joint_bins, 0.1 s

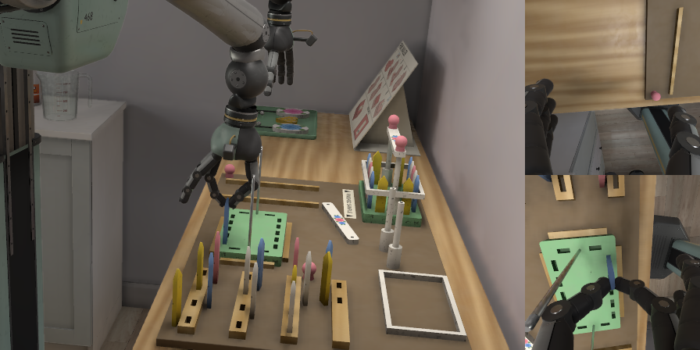R joints 103 27 -120 109 -66 8 -20, 456 -136 122, -9 -3 -100, -98 -18 9, 1, tips 0 -10 144, 23 78 145, 0 8 146, -23 81 144. L joints 144 74 -145 120 -82 10 -139, 407 426 228, 0 0 -100, 0 -100 0, 126, tips 0 76 145, 23 -74 147, 0 -74 147, -23 -74 147. Torso joints 802. Base. Camera 817 -1439 631, -21 92 -32, 97 24 7

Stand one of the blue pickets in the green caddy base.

127 128 128 129 129 125 129 0 128 128 128 128 128 128 128 128 128 128 128 128 128 128 128 128 128 128 128 255 128 128 128 128 128 128 128 128 128 128 128 128 128 128 128 128
